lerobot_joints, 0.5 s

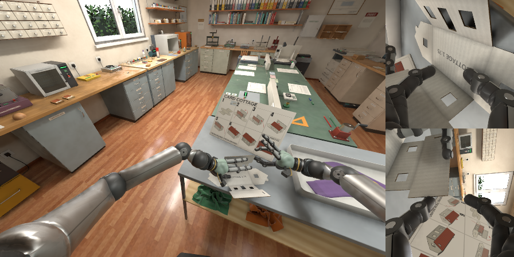R joints 24 64 -37 86 -31 47 47, 581 -277 981, 39 91 -16, 13 11 99, 39, tips 0 -29 145, 23 103 129, 0 28 146, -23 103 129. L joints 45 18 -61 93 -51 -20 51, 511 -161 897, 15 -75 -64, -12 63 -77, 38, tips 0 28 144, 23 -101 130, 0 -28 146, -23 -101 130. Torso joints 762. Base. Camera 137 7 1499, 76 8 -64, 10 -100 0
{"right_j1.pos": 24.1, "right_j2.pos": 64.5, "right_j3.pos": -37.2, "right_j4.pos": 86.0, "right_j5.pos": -30.9, "right_j6.pos": 46.9, "right_j7.pos": 46.9, "right_grip.pos": 31, "right_thumb_x.pos": 0.0, "right_thumb_y.pos": -29.1, "right_thumb_z.pos": 144.9, "right_index_x.pos": 23.0, "right_index_y.pos": 102.6, "right_index_z.pos": 129.0, "right_middle_x.pos": 0.0, "right_middle_y.pos": 27.8, "right_middle_z.pos": 146.5, "right_ring_x.pos": -23.0, "right_ring_y.pos": 102.5, "right_ring_z.pos": 129.0, "left_j1.pos": 45.0, "left_j2.pos": 17.7, "left_j3.pos": -61.0, "left_j4.pos": 93.2, "left_j5.pos": -51.1, "left_j6.pos": -20.0, "left_j7.pos": 51.3, "left_grip.pos": 30, "left_thumb_x.pos": 0.0, "left_thumb_y.pos": 28.1, "left_thumb_z.pos": 144.2, "left_index_x.pos": 23.0, "left_index_y.pos": -101.3, "left_index_z.pos": 130.4, "left_middle_x.pos": 0.0, "left_middle_y.pos": -27.5, "left_middle_z.pos": 146.4, "left_ring_x.pos": -23.0, "left_ring_y.pos": -101.3, "left_ring_z.pos": 130.4, "t1.pos": 762.2, "forward.pos": 0.0, "left.pos": 0.0, "turn_left.pos": 0.0}

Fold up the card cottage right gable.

{"right_j1.pos": 30.4, "right_j2.pos": 69.1, "right_j3.pos": -43.0, "right_j4.pos": 84.5, "right_j5.pos": -38.4, "right_j6.pos": 47.8, "right_j7.pos": 41.4, "right_grip.pos": 32, "right_thumb_x.pos": 0.0, "right_thumb_y.pos": -29.6, "right_thumb_z.pos": 144.4, "right_index_x.pos": 23.0, "right_index_y.pos": 102.7, "right_index_z.pos": 128.7, "right_middle_x.pos": 0.0, "right_middle_y.pos": 28.0, "right_middle_z.pos": 146.9, "right_ring_x.pos": -23.0, "right_ring_y.pos": 102.7, "right_ring_z.pos": 128.7, "left_j1.pos": 44.0, "left_j2.pos": 17.3, "left_j3.pos": -60.6, "left_j4.pos": 92.0, "left_j5.pos": -50.6, "left_j6.pos": -20.1, "left_j7.pos": 52.8, "left_grip.pos": 43, "left_thumb_x.pos": 0.0, "left_thumb_y.pos": 44.5, "left_thumb_z.pos": 146.9, "left_index_x.pos": 23.0, "left_index_y.pos": -103.3, "left_index_z.pos": 129.2, "left_middle_x.pos": 0.0, "left_middle_y.pos": -28.1, "left_middle_z.pos": 146.7, "left_ring_x.pos": -23.0, "left_ring_y.pos": -103.3, "left_ring_z.pos": 129.2, "t1.pos": 761.7, "forward.pos": -0.1, "left.pos": 0.1, "turn_left.pos": 0.0}
